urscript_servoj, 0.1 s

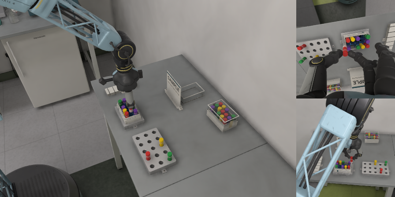R joints 50 38 33 107 -25 42 -76, 646 -261 157, 3 5 -100, 32 95 6, 13, tips 0 -20 175, 30 95 177, 0 16 178, -30 103 173. Torso joints 582. Base. Camera 349 -1009 910, 34 65 -68, 86 -50 -5
servoj([0.8786, 0.6714, 0.5743, 1.8591, -0.4355, 0.7391, -1.3282])
rq_move(233)
set_thumb([0.000, -0.020, 0.175])
set_index([0.030, 0.095, 0.177])
set_middle([0.000, 0.016, 0.178])
set_ring([-0.030, 0.103, 0.173])
set_torso([0.582])
set_base([0.000, 0.000, 0.0000])

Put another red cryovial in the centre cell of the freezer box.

servoj([0.8456, 0.6762, 0.6174, 1.8802, -0.4754, 0.7407, -1.3736])
rq_move(255)
set_thumb([0.000, -0.014, 0.173])
set_middle([0.000, 0.005, 0.173])
set_ring([-0.030, 0.108, 0.170])
set_base([0.000, 0.000, 0.0001])
